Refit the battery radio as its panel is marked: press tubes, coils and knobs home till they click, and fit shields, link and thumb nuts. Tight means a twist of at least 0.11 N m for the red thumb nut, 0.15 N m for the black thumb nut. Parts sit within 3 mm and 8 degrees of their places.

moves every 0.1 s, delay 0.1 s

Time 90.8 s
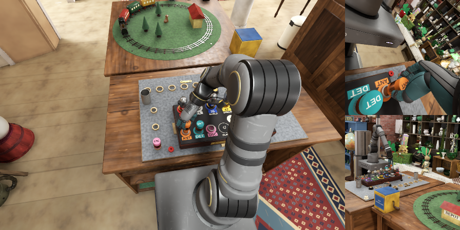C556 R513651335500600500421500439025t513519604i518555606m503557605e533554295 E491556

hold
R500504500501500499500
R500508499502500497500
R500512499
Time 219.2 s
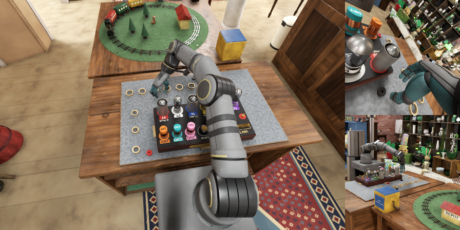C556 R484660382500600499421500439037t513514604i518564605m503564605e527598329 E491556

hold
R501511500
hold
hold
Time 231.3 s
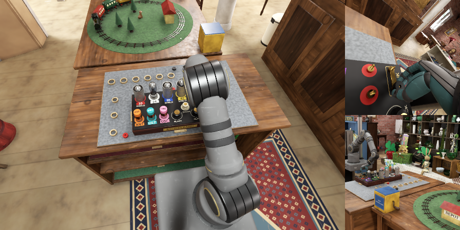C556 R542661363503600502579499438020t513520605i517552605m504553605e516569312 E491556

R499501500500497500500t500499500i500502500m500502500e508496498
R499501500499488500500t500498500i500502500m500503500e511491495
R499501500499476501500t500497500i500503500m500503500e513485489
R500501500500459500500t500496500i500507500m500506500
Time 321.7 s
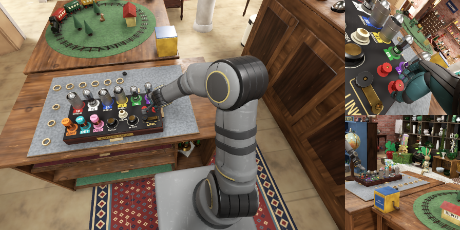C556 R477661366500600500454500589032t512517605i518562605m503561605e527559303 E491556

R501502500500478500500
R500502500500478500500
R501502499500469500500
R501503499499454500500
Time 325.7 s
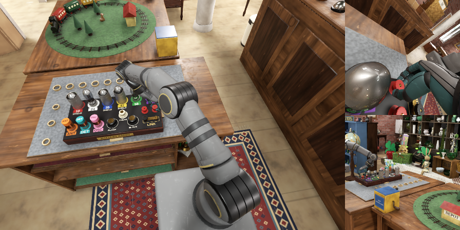C556 R478662366500600500584500445021t512521605i518555605m503554605e502594320 E491556

Rt501498500i500503500m500503500
Rt501498500i500503500m500503500
Rt501496500i500505500m500506500
R501501500t500497500
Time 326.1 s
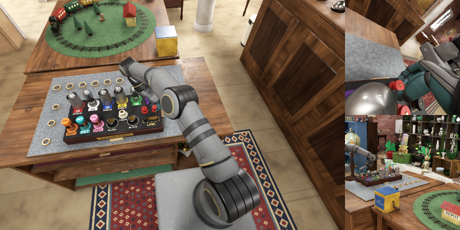C556 R477662366500600500578500438027t512518605i518558605m503558605e503597322 E491556

hold
R501501500500498500500m501501500
R501501500500490500500
R500501500500478500500
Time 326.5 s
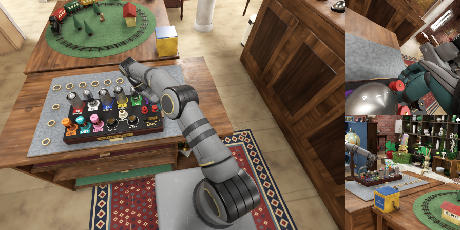C556 R478662366500600500580500440032t512516605i518561605m503561605e503596322 E491556

R500501500500460500500t500501500
R500501501500445500500
R500500501500435500500
R500500500500431500500
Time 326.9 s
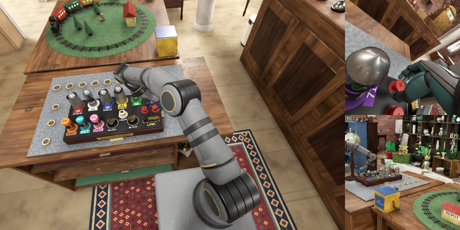C556 R477662367500600500599500488031t512517605i518561605m504561605e504586318 E491556

R500500500500430500500
R500500499500429500500
R500501499499429500500e526456474
R500501498499430500500
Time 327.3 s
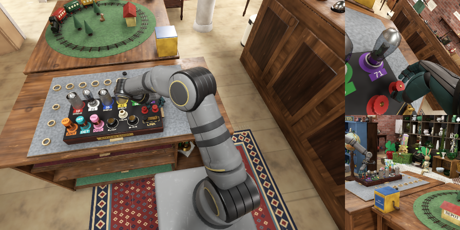C556 R477662367500600500577500563031t512517605i518561605m504561605e511571311 E491556

R500501498500430500500
R501501498500430500500
R501502498500430500500
R500502498500431500500
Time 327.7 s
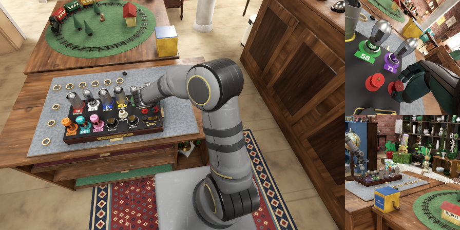C556 R477661367500600501509499600031t512517605i518561605m504561605e520561304 E491556

R501502498499440500500
R501502498499450500500
R501502499500459501500e496496494
R500502500500462501500
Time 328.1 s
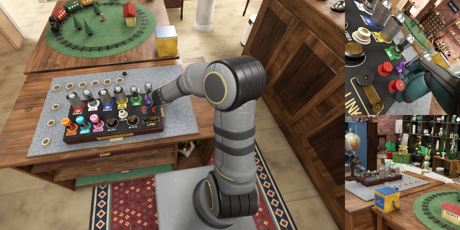C556 R477662366501600500449501586031t512517605i518561605m504561605e525559303 E491556

R499501501500455501500
R501502499500444500500
R503503498499435500500
R503503498499431500500
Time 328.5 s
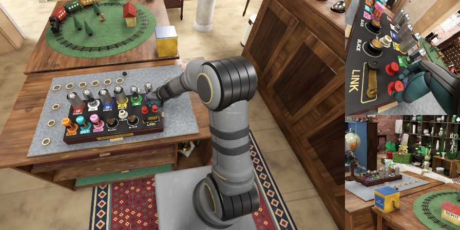C556 R476662366500600501410500544031t512517605i518561605m504561605e523561306 E491556

R503502499499430500500
R503502499499430500500t500503500i499498500m500498500
R503501499499430500500t500506500i499496500m500496500
R503501499499431500500i500496500m500496500
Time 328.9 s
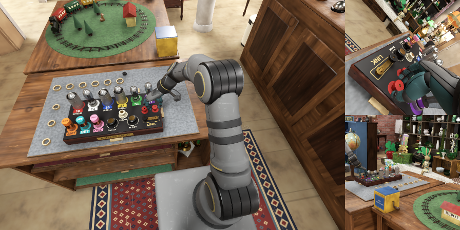C556 R477662366500600501406500466027t512520605i518559605m504559605e522573316 E491556

R502502499500440499500t500505499i500496500m500496500
R502501500500453499500t500500499i500496500m500496500
R500501500500480500500i500496500m500496500
R500501500499506500500t500503500i500499500m500501500
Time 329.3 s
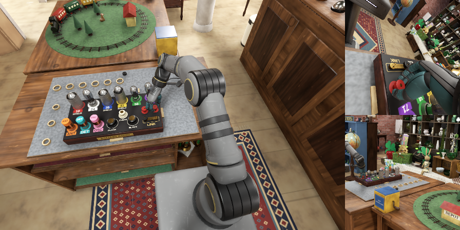C556 R477662366500600500439500420022t513521604i518556605m504555605e518584323 E491556

R500501500500534500500t500507499i500497499m500500499e509474487
R500501500500553500500t501511498i500495498m500499499
R500500500500565500500t501511497i500494498m500498499
R500500500500570501500t502511497i499494498m500497499
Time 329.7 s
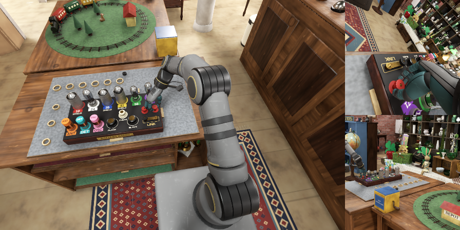C556 R477662366500600500410500457020t512523604i518555605m504555604e521575318 E491556

R500500500500571501500
R500500500500571500500m500498500
R500500500500570500500e498470464
R500500501500570500500
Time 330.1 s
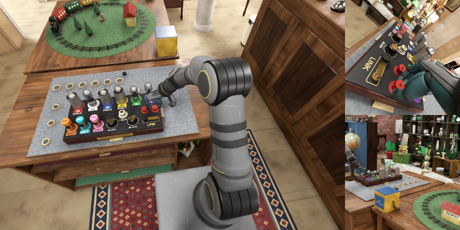C556 R477662366500600500406500535019t513523604i517555605m504555605e524563307 E491556

R500501501500568500500e498483477
R501501501500565500500e502490487
R501501501501565500500
R501501501501566500500
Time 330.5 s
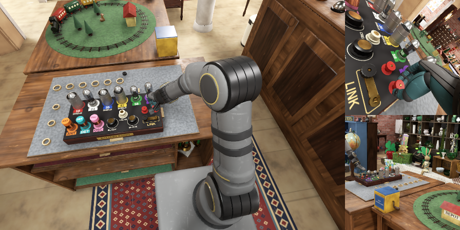C556 R477662367500600499456500590019t513522604i517555605m504554605e523559302 E491556

R500501500500568499500
R501501501500570499500
R501501501500570500500
R501501501500571500500
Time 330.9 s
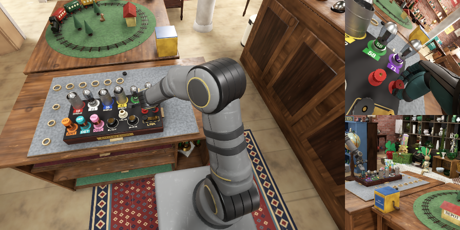C556 R477662367500600500533500595019t513522604i517555605m504554605e516562304 E491556

R501501500500570500500
R501501500500571499500
R501501500500570499500
R501501500500570499500
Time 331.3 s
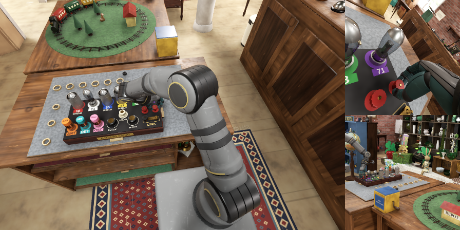C556 R477662367500600500591500542019t513522604i517555605m504554605e507574312 E491556

R502501500499570500500
R502501500499570500500t500511497
R502501499499563500500t500505499i500497500m500499500
R501501499500552500500t501500500i500501500m500499500
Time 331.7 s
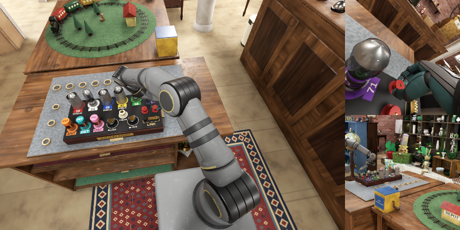C556 R477662366500600500594500466020t512523604i517555605m503555605e502590319 E491556

R501501499500536500500t501499500m500501500
R501501500t501499500i500502500m500502500
R502501500500508500500t501498500i500502500m500503500
Rt501497500i500504500m500504500
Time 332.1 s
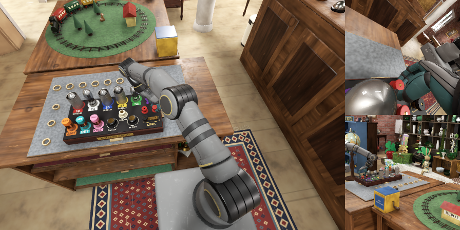C556 R477662366500600500579500438024t513520604i518557605m503556605e502596321 E491556

Rt500496500i500503500
Rt500498500
R500501501500497500500i500501500m500502500
R500501501500488500500i500501500m500502500
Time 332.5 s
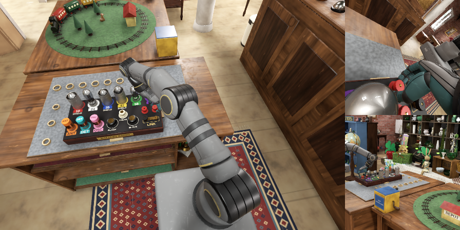C556 R478662366500600500579500438030t513517604i518560605m503560605e502596321 E491556

R500501501500474500500i500501500m500502500
R500500500500457500500i500501500e505469491
R500500500500443500500
R500500500500434500500
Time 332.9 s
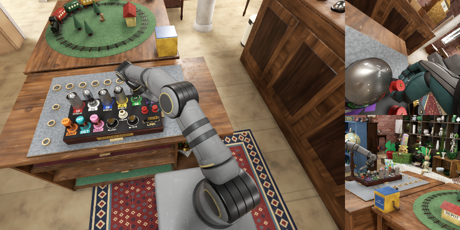C556 R478662367500600500596500473032t513517604i518561605m503561605e503589319 E491556

R500500500500430500500
R500500500500430500500
R500501499500430500500
R500501499500430500500
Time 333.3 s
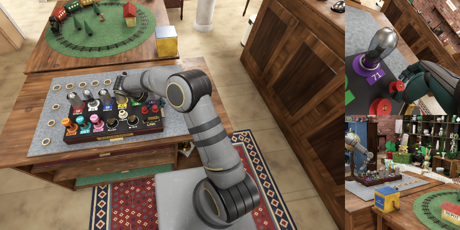C556 R477662367500600500587500550032t513517604i518561605m503561605e509574313 E491556

R500501498500429500500
R500501498500429500500
R500502498500429500500
R500502498500430500500
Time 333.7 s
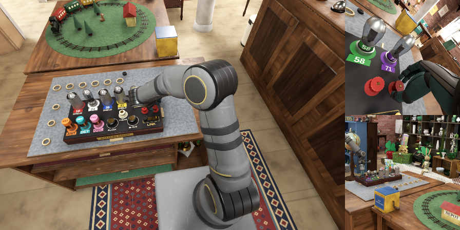C556 R477662367500600500524500597032t513517604i518561605m503561605e519563306 E491556

R501502498500433500500
R501502498499445500500
R501501499500457500500
R501502499499467501500e496496493
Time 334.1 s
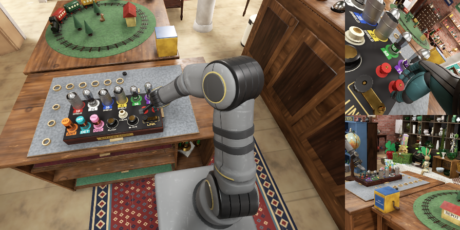C556 R477662366501600500458500591032t513517604i518561605m503561605e526559303 E491556

R501502500500471501500e484497491
R500501500500469501500
R500502500500457501500
R501502499500445500500
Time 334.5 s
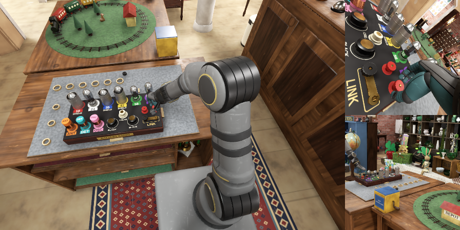C556 R476661367500600501428499569032t513517604i518561605m503561605e522559302 E491556

R503503499499435500500
R503502499499431500500
R503502499499430500500
R503502499500430500500t500504500i500497500m500497500
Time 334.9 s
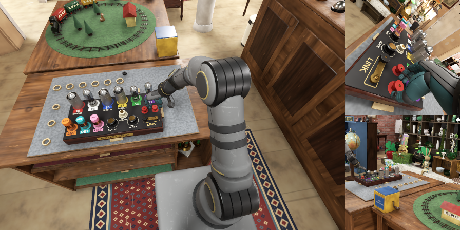C556 R477662366500600501400500501032t513517604i518561605m503561605e523567312 E491556

R503502499500430500500t500505500i500496500m500495500
R503502499499432499500t500505500i500496500
R502502499499442499500t500504500i500496500m500496500
R501501500499458499500t499499500i500496500m500496500
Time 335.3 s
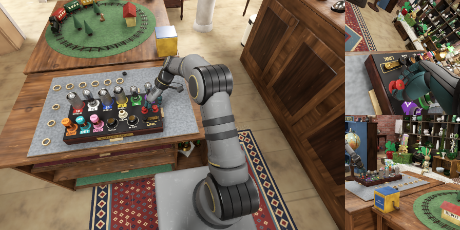C556 R477662366500600500427500431022t513522605i518557605m503556605e519581321 E491556

R501500500500485500500i500496500m500496500
R501500500500512500500t499501500i500501500m500501500
R501501500500539500500t500506499i500498499m500500499e511469485
R500501500500556500500t501510498i500495499m500498499
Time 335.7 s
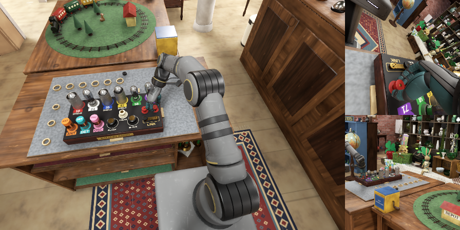C556 R477662366500600500428500431021t512521605i518556605m503555605e519581321 E491556

R500501500500566500500t501512497i500493498m500497499
R500500500500570500500t501507498i500496499
R500500500500571501500t501508498m500499500
R500500500500571501500t502509498i499496499
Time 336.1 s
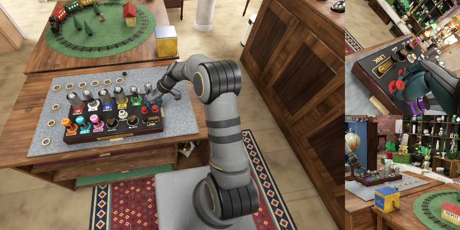C556 R477662366500600500400500500019t512522604i518554605m503554605e523567312 E491556

R500500501500571500500t502511498m500499500
R500501501500568500500t502512497m500498499e495478469
R501501500500557500500
R501502500500545500500t502511497e508493491
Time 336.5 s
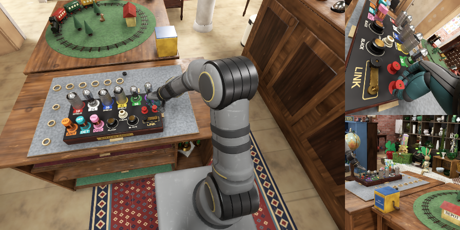C556 R477662366500600500428500569019t512522604i518554605m503554605e523560303 E491556

R501501500500536499500i500495498e513497499
R501501500500533499500
R501501500501541500500
R500501501501552500500t501508498i499496499m501499500
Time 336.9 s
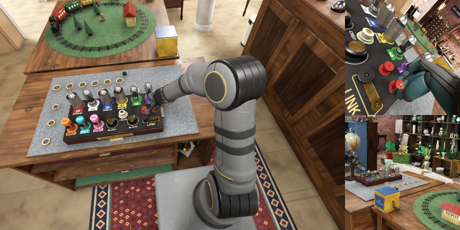C556 R477662366500600499463501593019t513523604i518555605m503554605e525559303 E491556

R500501501501563500500t501507499
R501501501500568500500
R501501500500570500500t502509498
R501501500500571500500t502511497i500496499
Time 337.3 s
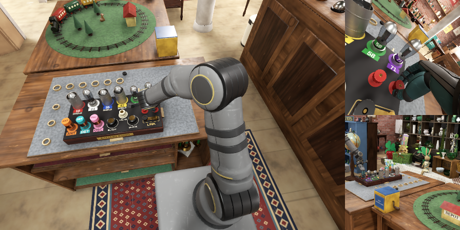C556 R477662367499600500534500594020t512522605i517554605m504554605e517563306 E491556

R501501500500571499500t502512497m500498499
R501501500499571499500i500495499
R502502500499571500500t502511497
R502502500499571500500
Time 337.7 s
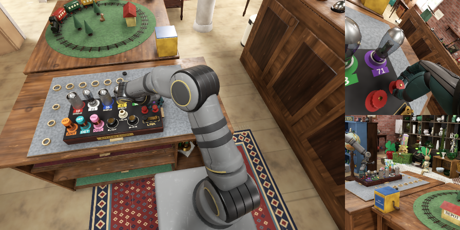C556 R477662367500600500591500541019t512523604i518555605m504554605e508575313 E491556

R502502500500571500500
R502501500500570500500t502509498
R501501500500562500500t501504499i500498499m500499499
R501501499499551500500t500499500i500501500m500501500
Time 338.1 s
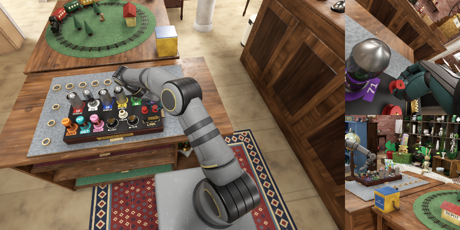C556 R477662366500600500593501464019t512523604i518555605m504555605e503591320 E491556

R501501499499534500500t500499500
Rt500498500i500502500m500502500
R501501500t500498500i500502500m500503500
Rt500496500i500504500m500504500
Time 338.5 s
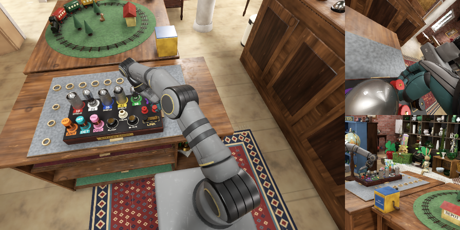C556 R477662366500600500579500438024t512520604i518557605m504557605e503597322 E491556

Rt501496500i500504500m500504500
Rt501498500m500503500
R501501500500497500500
R501501500500487500500m500501500
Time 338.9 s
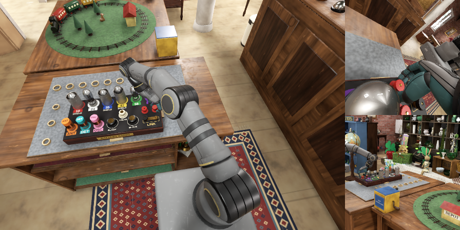C556 R477662366500600500579500438031t512517604i518561605m504561605e503597322 E491556

R501501501500473500500
R500501501500455500500
R500501501501442500500
R500500500501433500500
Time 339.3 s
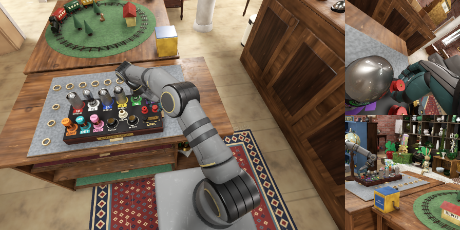C556 R477663367500600500597500475031t513517604i518561605m504561605e504589319 E491556

R500500500500430500500
R500500499500429500500
R500500499500430500500
R500501499500430500500e526457474
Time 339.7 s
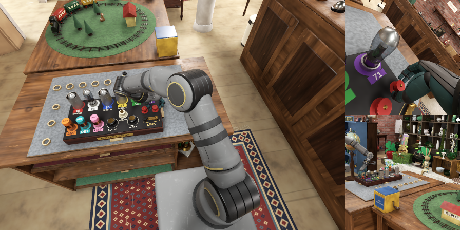C556 R477662367500600500585500552031t513517604i518561605m504561605e510573313 E491556

R500501498500430500500
R500502498500430499500
R501501498500430500500
R501502498500429500500
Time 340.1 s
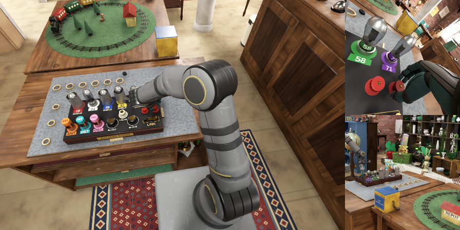C556 R477662367500600500523499597031t513517604i518561605m504561605e518563306 E491556

R501501498499432500500
R501502497499441500500
R501502499499451501500e508495495
R500502500500458501500
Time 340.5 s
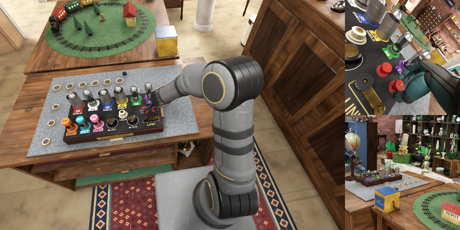C556 R477662366501600500454501589031t513517604i518561605m504561605e525559303 E491556

R500501501500454501500
R500502499500445501500
R502503498499437500500
R503503498499432500500
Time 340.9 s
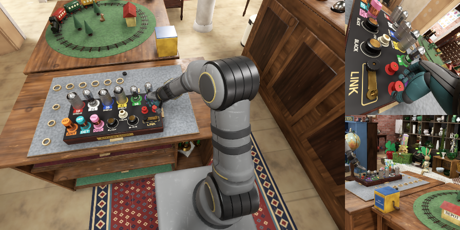C556 R476662367500600501413500549031t513517604i518561605m504561605e524561306 E491556

R503502499499430500500
R503502499499430500500t500501500e493534531
R504502499499430500500t500505500i500496500m500496500
R503502499500430500500
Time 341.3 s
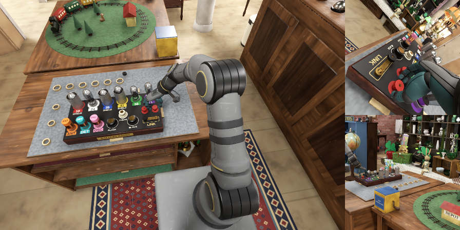C556 R477662366500600501404500472028t513518604i518560605m503559604e522572316 E491556

R502502499499437499500t500505500i500496500m500497501
R501501499500448499500t500504500i500496500m500497501
R501500500499471500500t500499500i500496500m500496500
R500500500500498500500i500498500m500495500
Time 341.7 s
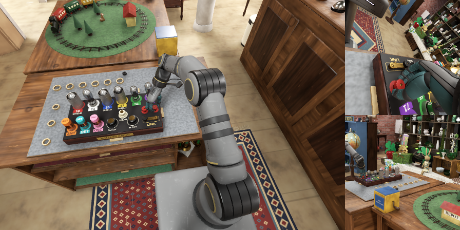C556 R477662366500600500439500421021t513522605i518556605m504555606e518584323 E491556

R500501500500526500500t499504499m500499499
R500501500500549500500t500509498i499497499
R500501500500562500500t500510498i499496499m500499499e516455474
R500500500500569501500
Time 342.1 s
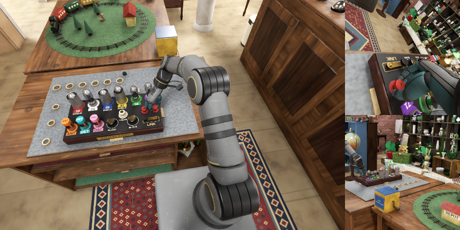C556 R477663366500600500412500452020t512522604i518555605m503555605e521576319 E491556

R500500500500570501500t502509498
R500500500500571501500t502510498i500496499m500498500
R500500500500571500500t502512497i500495498m500498499
R500500501500571500500e496474467
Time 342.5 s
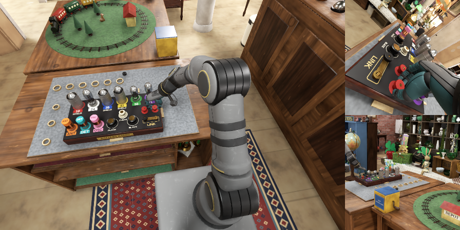C556 R477663366500600500404500529019t512522604i518554605m503554605e524564308 E491556

R500501501500571500500
R500501500500570500500t503512497e501489485
R501501500500570500500i499496499
R501501500500570500500
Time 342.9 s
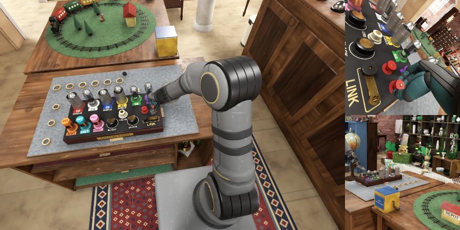C556 R477663367500600499455501589019t512522604i518554605m503554604e524559303 E491556

R500501500501571500500
R500501501500571500500
R500501501500571500500
R500501501500571500500
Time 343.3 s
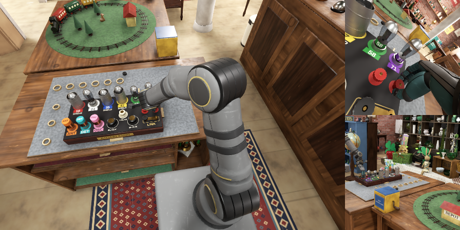C556 R477663367499600500532500595019t513522604i518555605m503554604e516563305 E491556

R500501501500571499500
R500501501500570499500
R501501501500570500500
R501501501500570500500
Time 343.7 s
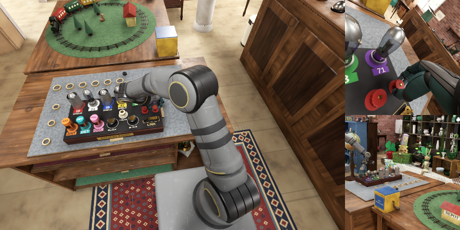C556 R478663366500600500590500543019t513523604i518555605m503554604e507574312 E491556

R501501501500571500500
R501501501500571500500
R501501500500564500500
R501501501500553500500
